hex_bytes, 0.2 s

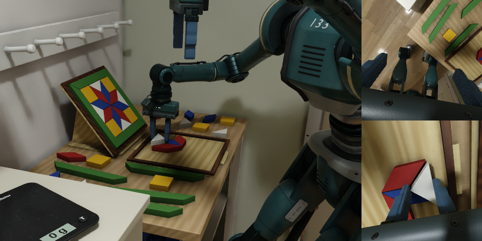R -47 520 1256, 0 100 -1, -96 0 28, 37. L 12 153 859, 0 100 0, -20 0 98, 110. Base. Camera 567, 1 35 94, 100 -4 0

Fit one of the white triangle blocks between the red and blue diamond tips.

7FC7E1839800800800B2D800800800800800800000800800800
